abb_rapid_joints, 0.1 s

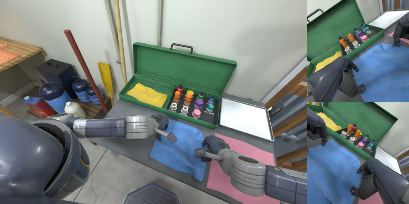R joints 48 83 -122 133 22 -67 103, 354 -100 42, -2 15 -99, 100 8 0, 28, tips 15 17 124, 15 77 125, 6 43 74, -10 40 66, -22 39 60. L joints 60 52 -109 130 19 -80 70, 367 88 42, -2 -15 -99, -100 10 0, 28, tips 15 -17 124, 15 -77 126, 7 -44 74, -10 -41 66, -22 -39 59. Torso joints 611. Base. Head 22 50. Camera 104 29 587, 59 24 -77, 38 -93 0
T_ROB_R: MoveAbsJ [48.3,82.9,-121.5,133.1,22.4,-67.1,103.4], vmax, fine, tool0;
T_ROB_R: g_MoveTo 28.1;
T_ROB_R: Set_thumb [15.1,17.0,124.0];
T_ROB_R: Set_index [15.0,76.9,125.5];
T_ROB_R: Set_middle [6.5,43.4,74.4];
T_ROB_R: Set_ring [-9.9,40.3,66.1];
T_ROB_R: Set_little [-21.6,38.7,59.7];
T_ROB_L: MoveAbsJ [59.5,52.4,-108.7,130.1,19.0,-79.6,69.8], vmax, fine, tool0;
T_ROB_L: g_MoveTo 28.2;
T_ROB_L: Set_thumb [15.0,-17.1,124.4];
T_ROB_L: Set_index [15.0,-76.7,125.5];
T_ROB_L: Set_middle [6.7,-44.0,73.7];
T_ROB_L: Set_ring [-9.8,-40.6,65.6];
T_ROB_L: Set_little [-21.7,-39.0,59.5];
Set_torso [610.5];
Set_base [0.0,0.0,0.0];
Set_head [22.1,50.0];

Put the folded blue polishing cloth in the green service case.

T_ROB_R: MoveAbsJ [48.4,80.5,-124.6,131.5,18.5,-66.6,104.2], vmax, fine, tool0;
T_ROB_R: g_MoveTo 27.7;
T_ROB_R: Set_thumb [15.1,17.1,124.0];
T_ROB_R: Set_index [15.0,76.3,125.5];
T_ROB_R: Set_middle [6.5,43.4,74.5];
T_ROB_R: Set_ring [-10.0,40.4,66.1];
T_ROB_R: Set_little [-21.3,38.7,59.8];
T_ROB_L: MoveAbsJ [61.2,51.5,-112.5,128.5,16.1,-76.8,70.3], vmax, fine, tool0;
T_ROB_L: g_MoveTo 28.4;
T_ROB_L: Set_thumb [15.1,-16.9,124.4];
T_ROB_L: Set_middle [6.6,-44.0,73.8];
T_ROB_L: Set_ring [-9.8,-40.6,65.7];
T_ROB_L: Set_little [-21.5,-39.1,59.6];
Set_base [0.0,-0.2,0.0];
